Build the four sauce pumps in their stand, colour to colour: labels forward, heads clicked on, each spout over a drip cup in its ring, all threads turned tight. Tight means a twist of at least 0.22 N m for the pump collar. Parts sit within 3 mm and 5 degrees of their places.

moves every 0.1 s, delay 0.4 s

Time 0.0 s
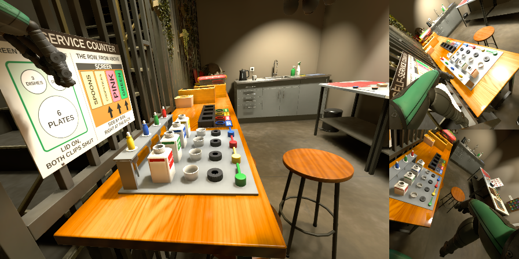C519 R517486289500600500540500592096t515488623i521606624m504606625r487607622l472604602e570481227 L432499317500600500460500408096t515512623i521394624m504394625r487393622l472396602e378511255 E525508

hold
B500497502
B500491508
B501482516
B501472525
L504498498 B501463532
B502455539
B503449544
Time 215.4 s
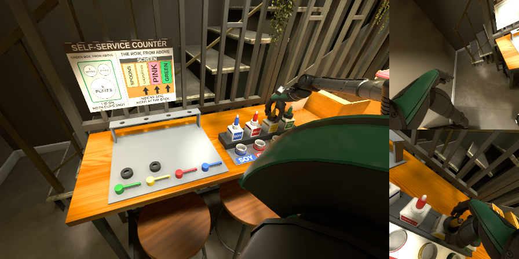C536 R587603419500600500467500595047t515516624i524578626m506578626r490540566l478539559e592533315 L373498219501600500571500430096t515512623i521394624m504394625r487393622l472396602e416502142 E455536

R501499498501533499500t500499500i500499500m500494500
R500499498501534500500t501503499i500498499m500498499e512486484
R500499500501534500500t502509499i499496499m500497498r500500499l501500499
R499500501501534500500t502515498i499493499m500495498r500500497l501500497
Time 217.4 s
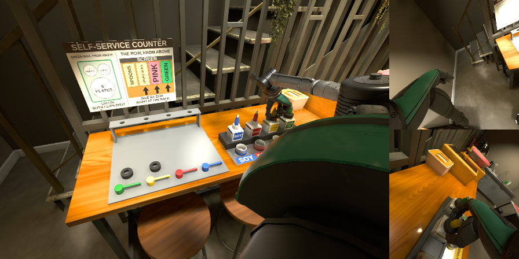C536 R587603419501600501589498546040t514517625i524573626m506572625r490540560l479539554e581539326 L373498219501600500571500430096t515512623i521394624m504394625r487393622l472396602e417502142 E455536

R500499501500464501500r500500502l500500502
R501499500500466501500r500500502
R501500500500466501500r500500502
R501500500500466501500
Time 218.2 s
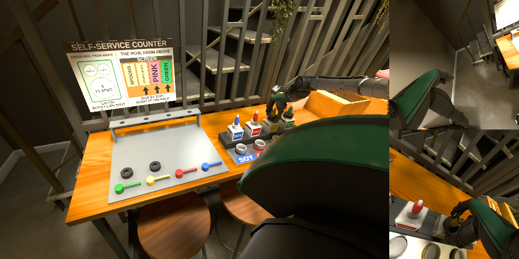C536 R587603419500600500482500598047t515516625i524578626m507578625r490540565l478539559e592530314 L373498219501600500571500430096t515512623i521394624m504394625r487393622l472396602e417502142 E455536

R499499500t500499500i500494500m500495500
Ri500499500m500498500
R501499499500500500500t500507499i500498499m500499499
Rt500514498i500497499m500497499r500501498l501500498
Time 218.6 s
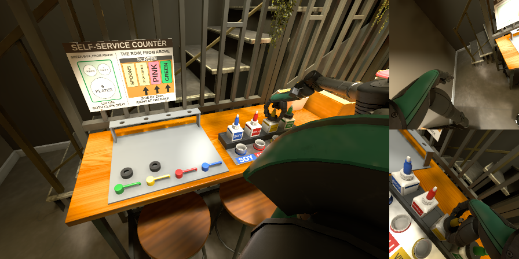C536 R586603419499600500437499577038t515519625i523572626m506573625r490540566l478539559e585539322 L373498219501600500571500430096t515512623i521394624m504394625r487393622l472396602e417502142 E455536

R500500500t500518496i499493498m500495498r500500497
R500501500500509500500t500515497m500493498l501500497
R500500500500523500500t501515497i499491498m499492498r500500497
R501500500500532499500r500500497l500500498
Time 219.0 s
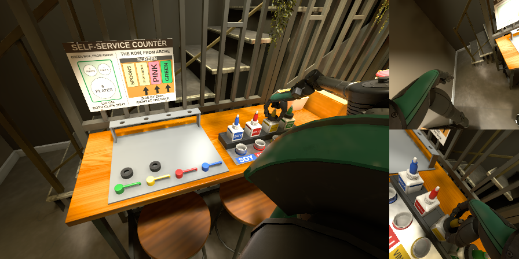C536 R587603419499600500436499576037t516519625i524571626m507571625r490540566l478539559e585539323 L373498219501600500571500430096t515512623i521394624m504394625r487393622l472396602e417502142 E455536

R501500500501534499500l500500498
R500500500501534500500t502513498i499493499m500493498r500500497l500500498e508484488
R500500500501534500500l500501498
R500500501501534500500t502514497i499492499r499501497l500501498
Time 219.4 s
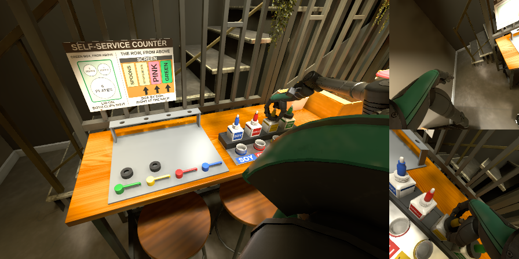C536 R587603419499600500454500589035t515521624i524571625m506571625r491540562l479539556e589537319 L373498219501600500571500430096t515512623i521394624m504394625r487393622l472396602e417502142 E455536

R499500501500534500500t502515497m500492498l500501498
R500500500500536500500t501511498i499494499m500495498
R501500501501543500500r500501499l500501499
R501500501501550500500t502512498m500494498l500501499
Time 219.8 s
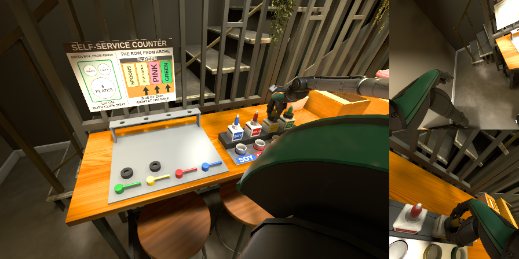C536 R587603419500600501502499600035t515521624i524571625m506571625r491540559l479540553e592530314 L373498219500600500571500430096t515512623i521394624m504394625r487393622l472396602e417502142 E455536

R501500501501554499500t502514497i499493498m500493498r500502499
R501500501501555499500t502512498i499494499m500494499
R501500500501549499500t501505499i500498499m500498499r499500500
R501500500500538500500t500499500i500501500m500501500r500499501
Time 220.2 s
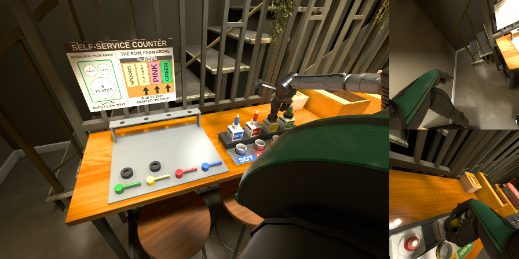C536 R586603419500600500556500583035t515521624i524571626m506571625r490541557l478541552e590528317 L373498219500600500571500430096t515512623i521394624m504394625r487393622l472396602e417502142 E455536

R501500499499511500500t500499500i500501500m500501500l500500501
R500500499499481499500t500499500i500502500m500502500
R501499499500460500500t500498500i500503500m500503500
R500500498499449501500t500495500i500506500m500505500l500499501e530465471
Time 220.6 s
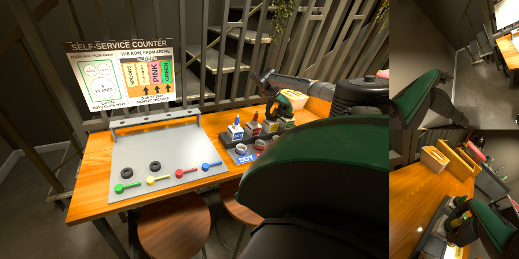C536 R587603419501600501597499524036t514520624i524571625m507572626r490542556l478542551e580540327 L373498219501600500571500430096t515512623i521394624m504394625r487393622l472396602e417502142 E455536

R500500498499445501500r500500503l501498503
R499501499499445501500t501498500r500499504l500499502
R499500500500451501500t501501500l501498503
R499499501500460501500r500499505l501498503
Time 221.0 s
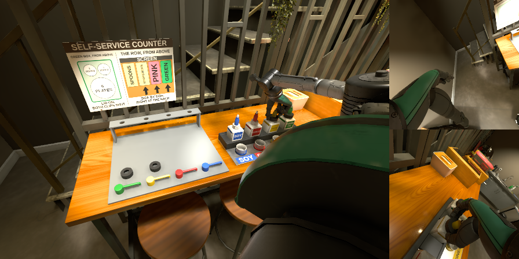C536 R587603419501600501585499553042t514517624i524574626m507575626r490541557l478542552e583537325 L373498219501600500571500430096t515512623i521394624m504394625r487393622l472396602e417502142 E455536

R500499501500465501500l501498503
R501499500500466501500r500501503l500500502
R501499500501466501500r500500502e503519500
R500500500500466501500r500500502l500500501
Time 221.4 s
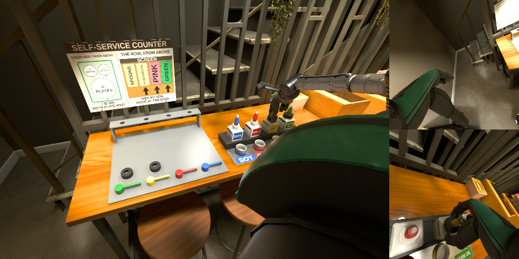C536 R586604419500600500527500596048t515515624i524578626m507578626r490540561l478539555e591527316 L373498219501600500571500430096t515512623i521394624m504394625r487393622l472396602e417502142 E455536

R499500500500466500500t500505500i500495500m500495500l500501502
R500500501500465500500m500494500
R499500501500475500500t500505500i500494500m500494500
R499499500500501500500t500504500i500494500m500494500
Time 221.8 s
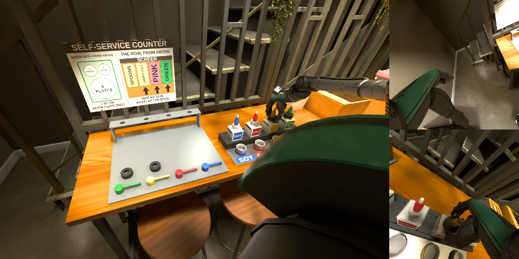C536 R587603419499600500477500597047t515515624i524578626m507578626r490540565l478539558e592531314 L373498219501600500571500430096t515512623i521394624m504394625r487393622l472396602e417502142 E455536

R501500499500525499500t500499500i500494500m500494500
R501499499501534499500t501504499i500498499m499498499
R500499499501534500500t501511498i499497499m499497498r500500498l501500498
R500500500501534500500t502517497i499495499m499495498r500500497
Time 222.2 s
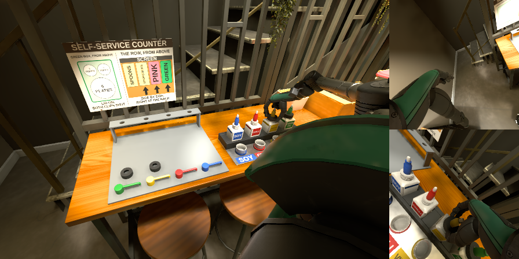C536 R587603419499600500442500582038t515519625i524572626m507572626r490540566l478539560e587538321 L373498219501600500571500430096t515512623i521394624m504394625r487393622l472396602e417502141 E455536

R499500501501534500500i499493499m500494498r500500497l501500497
R499499501501534500500t502515497i499491498m500492498r500500497
R500499500500534500500r500500497l501500498
R500499501501541500500r500500497l500500498
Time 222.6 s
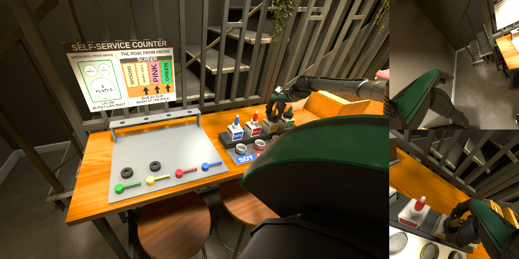C536 R587603419500600500486500599035t514520624i524571625m506570625r490540565l479539559e592532315 L373498219500600500571500430096t515512623i521394624m504394625r487393622l472396602e417502142 E455536

R500500501501550500500t503515497r500500497l500500498
R501500501501555499500
R501499501501556499500t503513498i498493499m500493498r500500498l500500498
R501500501500551499500t501506499i499497499m500497499r500500499l500500499
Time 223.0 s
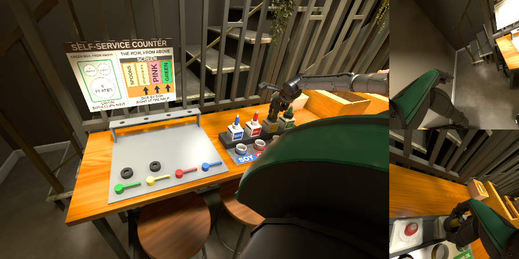C536 R587603418500600500536500593034t514521624i524571625m506570626r490540562l479540556e591527315 L373498219500600500571500430096t515512623i521394624m504394625r487393622l472396602e417502142 E455536

R501501500500542499500t499500500i501500500m500501500r500500501l500500501
R500501499500517500500t500499500i501501500
R500500499500487500500t500499500i500502500m500502500
R501500498499463500500t501498500i500503500m500503500
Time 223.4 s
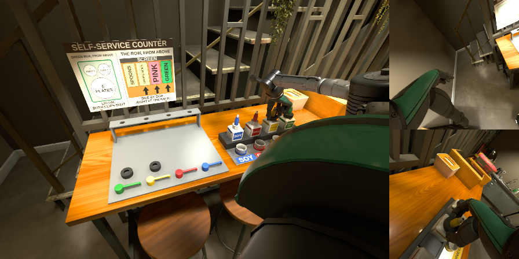C536 R587603419500600501594499533035t515520624i524571626m506570626r491540559l479540553e581540327 L373498219500600500571500430096t515512623i521394624m504394625r487393622l472396602e417502142 E455536

R500500498499450500500t500497500i500504500m500504500e531466471
R499500498499445501500t500496500i500505500m500506500r500500502l500500502
R499501499499445501500i499503500l500500503
R500500500499451501500t501500500r500500502l500500504
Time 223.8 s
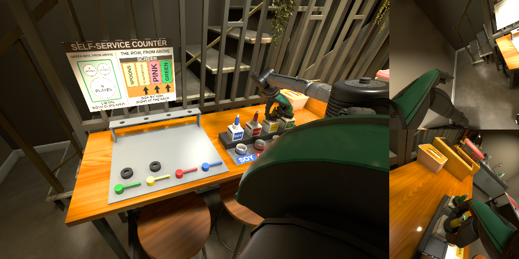C536 R587604419501600501591499541040t514518624i525573626m506572626r491540560l479540555e582538325 L373498219501600500571500430096t515512623i521394624m504394625r487393622l472396602e417502142 E455536

R500499500500459501500r500500502l501499502
R500499501500465501500r500500502l500500501
R501499501500467501500r500500502l500500501
R501499500500467501500l500500501
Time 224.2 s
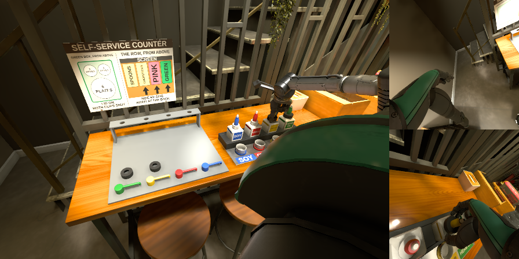C536 R586604419501600500544500590048t514514624i524577626m506578626r491540562l478540557e589529318 L373498219501600500571500430096t515512623i521394624m504394625r487393622l472396602e417502142 E455536

R500500500500466500500r499500502
R499500500500465500500t500503500i500497500m500496500r499501502
R499500500500465501500t500505500i500495500m500494500r500501501
R499499501500469501500t500505500i500495500m500494500
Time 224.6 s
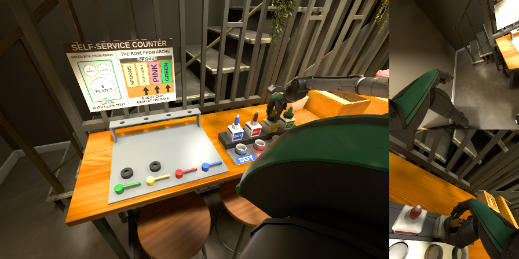C536 R587603419500600500493500600047t515516624i524577626m506578626r491540564l478539559e592529314 L373498219501600500571500430096t515512623i521394624m504394625r487393622l472396602e417502142 E455536

R499499501501493500500t500505500i500494500m500494500
R500500500500520499500t500499500i500494500m500494500
R501500498500533499500t500499500i500499500m500494500
R501499499501534500500t501506499i499498499m500498498e512486484
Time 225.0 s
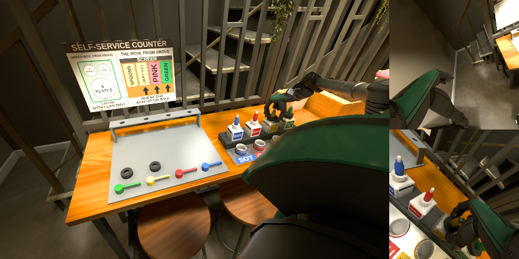C536 R587603419499600500446500584040t515519624i524574626m506574626r490540566l478539560e589537319 L373498219501600500571500430096t515512623i521394624m504394625r487393622l472396602e416502142 E455536

R500499500501534500500t502514498i499496499m500497498r500500497l500500498
R499500501501534500500t502518496i499493498m500495497l501500497
R499500501501534500500t502516497m500493498r500500497
R499500501501534500500i499491498m500492497r500500497l501501497
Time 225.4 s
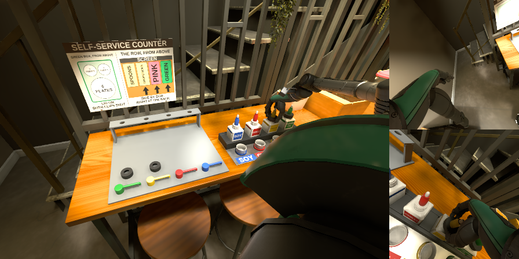C536 R587604419500600500470500596037t515518625i524571626m506569626r490540566l478539560e591535317 L373498219501600500571500430096t515512623i521394624m504394625r487393622l472396602e417502142 E455536

R500499500501538500500
R501499500501545500500r500500497l500500498
R501499501501552499500r500500497l500500498
R501500502500556499500
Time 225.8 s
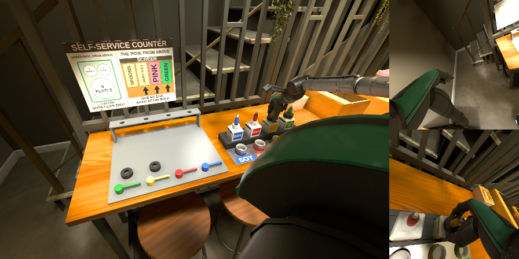C536 R586604418500600500519500598034t515521624i524571625m506570625r490540563l479539557e592528314 L373498219500600500571500430096t515512623i521394624m504394625r487393622l472396602e417502142 E455536

R501500501500554499500t502509499i499495499m500495499
R501500500500546499500t500502500i500499500m500499500r500500501l500500501
R501500499500528499500t500499500i500501500m500501500
R501500498500499500500t500499500i500502500m500502500
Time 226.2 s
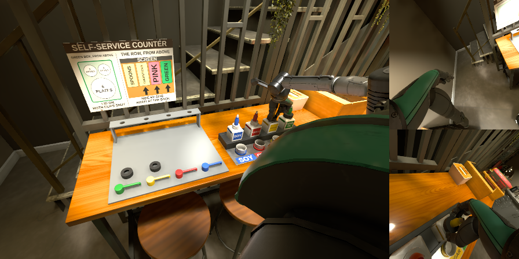C536 R587604419500600501583499556034t515521624i524571625m506570625r491540559l479540553e585535323 L373498219500600500571500430096t515512623i521394624m504394625r487393622l472396602e417502142 E455536

R501500499499472500500t501499500i500503500m500502500r500500501
R501500498499455500500t501498500i500503500m500503500
R500500498499448501500t501496500i500505500m500506500r500500502l500500502e528467471
R500500499499447501500
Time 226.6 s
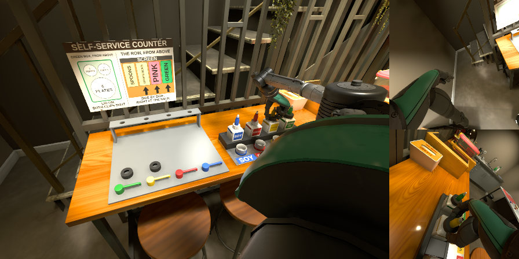C536 R587604419501600501598499518037t514519624i524571625m507571626r491540560l479540554e577543330 L373498219501600500571500430096t515512623i521394624m504394625r487393622l472396602e417502141 E455536

R499500500499449501500r500500502l500500503
R499500500500456501500t500501500r500500502
R500499500500463501500
R501499500500467501500r499500502l500500502
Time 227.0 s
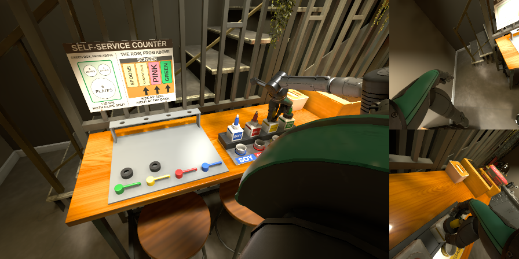C536 R587604419500600500567499574045t515515625i524576626m507576626r491540561l478540555e586532321 L373498219500600500571500430096t515512623i521394624m504394625r487393622l472396602e416502142 E455536

R501499500500467501500r499500502
R501500500500467501500e502521501
R500500500500466500500r500500501l501499501
R499500500500465500500t500505500i500495500m500494500r500500501
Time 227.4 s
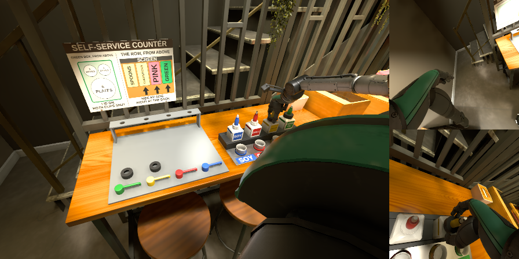C536 R587604419500600500506500600047t515516624i524578625m507578626r490540564l478540558e592528314 L373498219501600500571500430096t515512623i521394624m504394625r487393622l472396602e417502142 E455536

R499500500500465500500
R498499501501471501500t500505500i500495500m500494500
R499499500501484500500t500504500i500494500m500494500
Rt500499500m500499500
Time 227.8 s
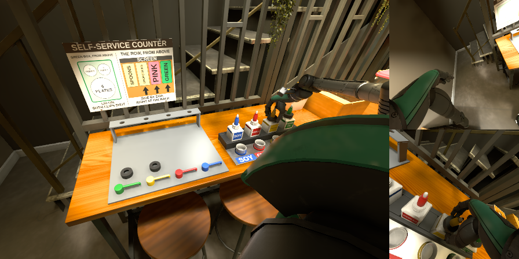C536 R587604418500600500458500591045t515517625i524577626m507577626r490540566l479539560e590536317 L373498219500600500571500430096t515512623i521394624m504394625r487393622l472396602e416502142 E455536

Rt499503499i500499499m500498499
Rt500510498i499497499m500496498r500500498l500500498
R500500500t500516497i499495499m500494498r500500497
R500500500499502500500t500516497i499493499m500493498r500500497l501500497
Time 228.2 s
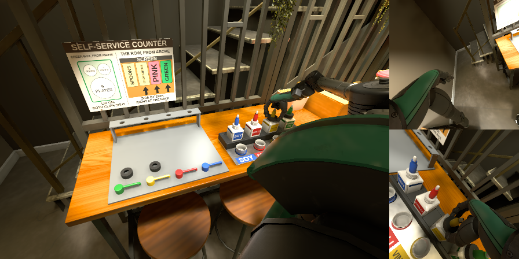C536 R587603419499600501435499576037t516519625i524572626m506571626r490540566l479539560e585539322 L373498219501600500571500430096t515512623i521394624m504394625r487393622l472396602e417502141 E455536

R500500500499513500500i499492499r500500497
R500500500500527500500r500500497l501501497
R501500499501533499500r500500497
R501500499501534499500t502515497m499492498r500500497l500500498
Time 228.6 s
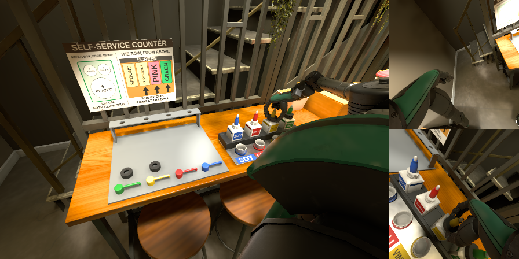C536 R587604419499600500436499577035t515521624i524572625m507571625r490540563l479539558e585539323 L373498219500600500571500430096t515512623i521394624m504394625r487393622l472396602e417502142 E455536

R500500500500534500500r500501497l500500498
R500500501500534500500
R500500501501534500500r500501498l500501498
R499500500501534500500
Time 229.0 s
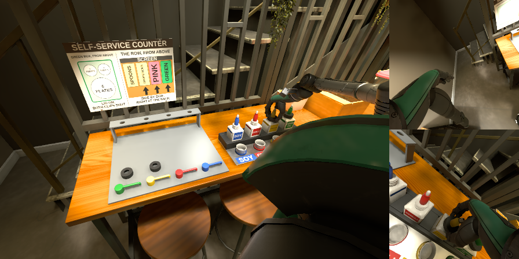C536 R587604419500600500475500597035t515521624i524571626m507571626r490540560l479540555e592534315 L373498219501600500571500430096t515512623i521394624m504394625r487393622l472396602e417502142 E455536

R500500500501537500500
R501500501501545500500r500501499l500501499
R501500501501552500500
R501500501501555499500
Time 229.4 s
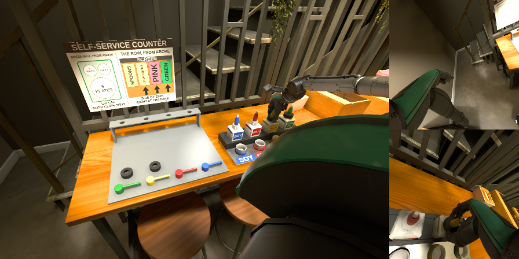C536 R587604418500600500524500597035t515521624i524571626m506571626r490541557l478540552e592528315 L373498219500600500571500430096t515512623i521394624m504394625r487393622l472396602e417502142 E455536

R501500501500554499500t501510499i500495499m500495499
R501500501500547500500t500502500i500499500m500499500
R501501500500531500500t500499500i500501500m500501500
R501501499499502500500t501499500i500502500m500502500
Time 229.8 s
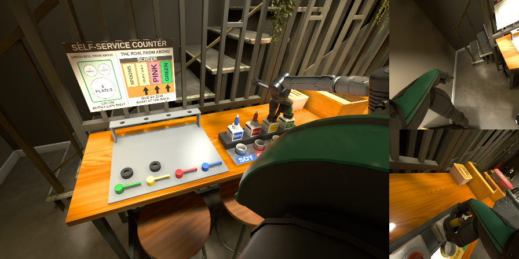C536 R587604419500600501581499558035t515521624i524571626m506570626r490542556l478541552e586534322 L373498219500600500571500430096t515512623i521394624m504394625r487393622l472396602e417502142 E455536

R501501499499475500500t501499500i500503500m500502500
R501500498499456500500t501498500i500503500m500503500
R500500498499448500500t500496500i500506500m500506500r500499502l500499501e529467470
R499499498499447501500i500504500r500497503l500500503
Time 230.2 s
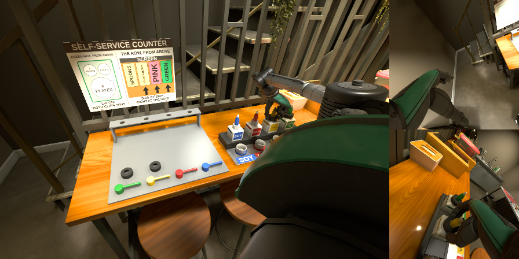C536 R587604419500600501598499517038t514518625i524572626m506572626r490542556l478541552e577543329 L373498219501600500571500430096t515512623i521394624m504394625r487393622l472396602e417502141 E455536

R498500499499449502500t500498500r500499506l500499503
R499500500500456501500t500501499m500501499
R500499501500463501500t500501500m500500499r500500503l501498504
R501499501500466501500t500501500r500500502
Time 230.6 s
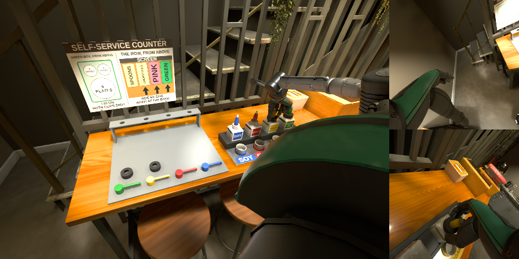C536 R587604419501600500569499573046t515515625i524577626m506577626r490541558l478541552e586533322 L373498219500600500571500430096t515512623i521394624m504394625r487393622l472396602e416502142 E455536

R502499500500467501500r500500502
R501500500500468501500l500500502
R500500500500467500500r500500502
R499500501500466500500t500504500i500495500m500496500
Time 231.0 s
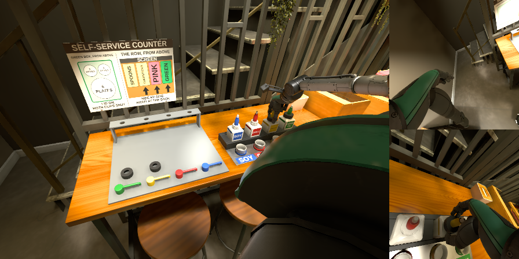C536 R587604418500600500507500600048t515515624i524578626m506578625r490540563l479539557e592528314 L373498219501600500571500430096t515512623i521394624m504394625r487393622l472396602e417502142 E455536

R499500500500465501500t500505500i500494500m500495500
R499499500501473501500t500505500i500494499m500495500
R499499500501499500500t500504500i500499499m500495500
R500500500500524499500t500499500m500495500
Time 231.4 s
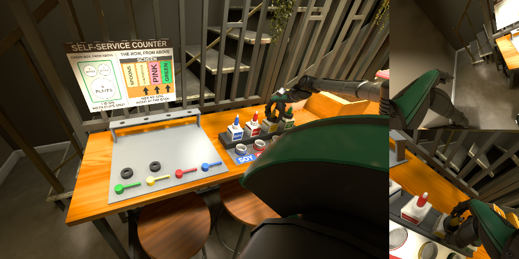C536 R587604419500600500466500594047t515516624i524578626m506578625r490540565l479539559e591533316 L373498219501600500571500430096t515512623i521394624m504394625r487393622l472396602e416502142 E455536

R501499499500533499500m500495500e516488480
R500499499501534500500t501505499i499498500m500499499
R499499500501534500500t501511498i499495499m500498498r500501498l500501498
R499499501500534500500t502516497i499493499m500495498r500500497l501500497
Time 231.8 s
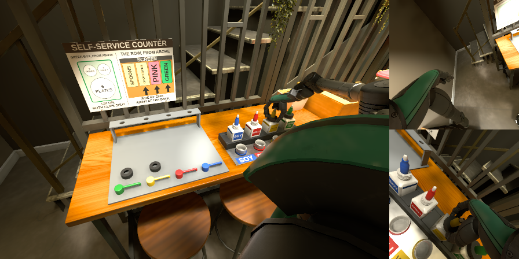C536 R587604418499600500449500586037t515520625i524573625m506572625r490540566l478539559e588538320 L373498219501600500571500430096t515512623i521394624m504394625r487393622l472396602e417502141 E455536

R499500501500534500500l501501497
R499500501501534500500i499492499m500494499r500500497l501501498
R500499500501539500500r500500497l500500498
R500500501501547500500l500500498
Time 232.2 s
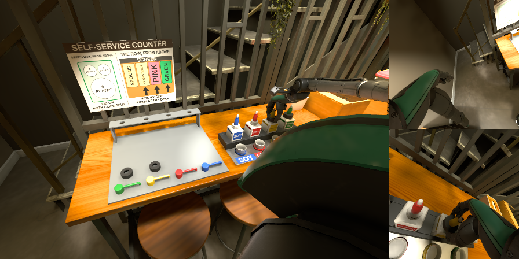C536 R587604418500600500497500600035t514521624i524573625m506570625r490540565l478539558e592531314 L373498219500600500571500430096t515512623i521394624m504394625r487393622l472396602e416502142 E455536

R501500501501553499500r500500497l500500498
R501500501500556499500
R501500501500552499500t501507499i500496499m500497499r500500499
R501501500500544499500t500501500i500501500m500501500r500500502l500500501
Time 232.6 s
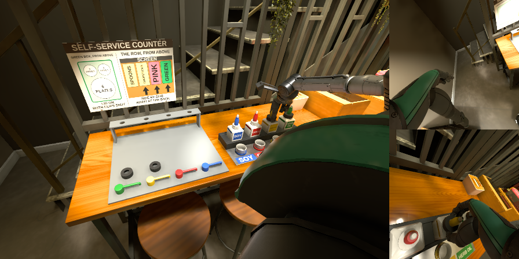C536 R587604418499600500549500587034t514522624i524572625m506569625r491540561l479540555e591528316 L373498219500600500571500430096t515512623i521394624m504394625r487393622l472396602e417502142 E455536

Rt500499500r500500502
R501501499499493500500t501499500i500502500m500502500
R501500499499468500500t501498500i500502500m500502500
R500500498499453500500t501498500i500503500m500503500
